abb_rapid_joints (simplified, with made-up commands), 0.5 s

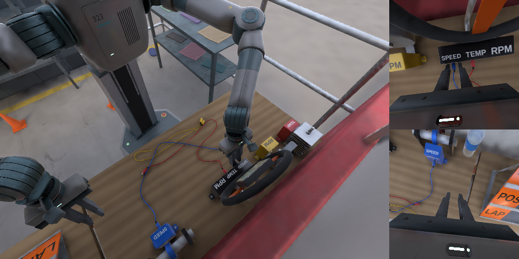R joints 113 78 -122 120 -102 70 -132, 518 -471 180, 23 -2 -97, -9 -100 0, 25. L joints 85 12 -108 75 -101 64 -121, 720 14 61, 21 -3 -98, -17 -98 0, 25. Torso joints 729. Base. Camera 792 -298 763, -37 38 -85, 74 67 -2
T_ROB_R: MoveAbsJ [112.5,78.3,-122.5,119.9,-101.5,69.6,-131.6], v10, fine, tool0;
T_ROB_R: g_MoveTo 24.9;
T_ROB_L: MoveAbsJ [85.4,11.7,-108.2,75.2,-101.0,63.5,-121.4], v10, fine, tool0;
T_ROB_L: g_MoveTo 24.7;
Set_torso [729.4];
Set_base [0.0,0.0,0.0];

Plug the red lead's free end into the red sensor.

T_ROB_R: MoveAbsJ [112.5,78.2,-122.5,119.7,-101.3,69.5,-131.8], v10, fine, tool0;
T_ROB_L: MoveAbsJ [88.8,10.6,-107.3,88.3,-100.1,65.9,-125.5], v200, fine, tool0;
Set_base [-0.1,0.1,0.0];
